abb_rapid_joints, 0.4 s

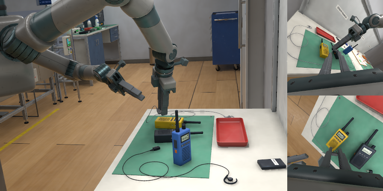R joints -42 125 8 112 -53 32 30, 521 -402 907, 12 32 -94, -25 -91 -34, 24. L joints 57 14 -84 109 -148 26 -101, 497 -273 945, 18 -95 -27, -56 -32 76, 24. Torso joints 700. Camera -199 -1467 1336, 49 83 -27, 84 -53 -8
T_ROB_R: MoveAbsJ [-41.7,125.3,7.8,112.3,-52.7,32.0,29.9], vmax, fine, tool0;
T_ROB_R: g_MoveTo 23.9;
T_ROB_L: MoveAbsJ [56.8,13.6,-83.5,108.9,-147.6,26.4,-100.8], vmax, fine, tool0;
T_ROB_L: g_MoveTo 23.9;
Set_torso [699.9];

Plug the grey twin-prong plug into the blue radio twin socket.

T_ROB_R: MoveAbsJ [-35.2,125.4,-2.7,120.2,-47.0,14.1,50.6], vmax, fine, tool0;
T_ROB_R: g_MoveTo 0.0;
T_ROB_L: MoveAbsJ [55.0,10.0,-82.9,103.6,-147.2,23.2,-102.0], vmax, fine, tool0;
